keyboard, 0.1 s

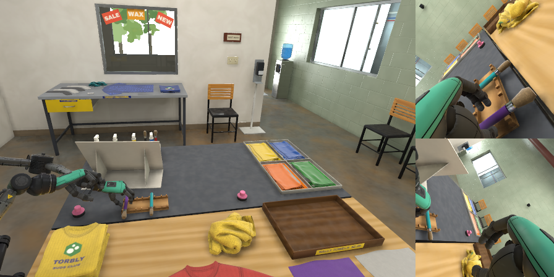R -380 540 704, 61 78 14, 39 -45 80, 35, tips 15 22 124, 24 72 125, 7 72 125, -10 40 66, -22 39 60. L -363 765 924, 27 94 18, -93 31 -19, 33, tips 15 -22 124, 23 -70 125, 6 -71 125, -10 -40 67, -21 -39 59. Base. Camera 806, 2 41 91, 100 -4 0

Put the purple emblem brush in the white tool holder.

L> f3 x1
